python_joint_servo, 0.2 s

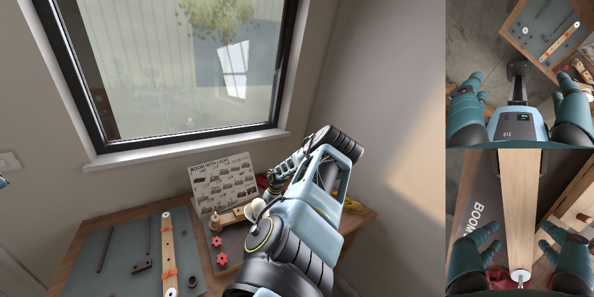R joints 35 118 -97 90 -52 38 144, 124 -659 914, 0 0 -100, 98 -22 0, 64, tips 18 -39 131, 19 41 131, -19 41 131, -19 -41 131. L joints 139 -9 -109 35 -40 115 -43, 447 -21 1402, 0 0 -100, 0 -100 0, 112, tips 19 66 131, 19 -66 131, -19 -66 131, -19 66 131. Torso joints 793. Base. Camera 94 -85 1524, 41 -80 -44, -89 -46 0
right.servo_j([0.618, 2.062, -1.692, 1.574, -0.906, 0.670, 2.509])
right.gripper.move(0.064)
right.move_thumb(0.018, -0.039, 0.131)
right.move_index(0.019, 0.041, 0.131)
right.move_middle(-0.019, 0.041, 0.131)
right.move_ring(-0.019, -0.041, 0.131)
left.servo_j([2.425, -0.164, -1.904, 0.607, -0.694, 2.007, -0.746])
left.gripper.move(0.112)
left.move_thumb(0.019, 0.066, 0.131)
left.move_index(0.019, -0.066, 0.131)
left.move_middle(-0.019, -0.066, 0.131)
left.move_ring(-0.019, 0.066, 0.131)
torso.move(0.793)
base.move(0.000, 0.000, 0.000)

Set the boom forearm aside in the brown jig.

right.servo_j([0.619, 2.028, -1.713, 1.552, -0.897, 0.646, 2.503])
right.gripper.move(0.055)
right.move_thumb(0.018, -0.034, 0.131)
right.move_index(0.019, 0.036, 0.131)
right.move_middle(-0.019, 0.036, 0.131)
right.move_ring(-0.019, -0.036, 0.131)
left.servo_j([2.425, -0.165, -1.904, 0.606, -0.694, 2.007, -0.746])
base.move(0.000, 0.000, 0.001)
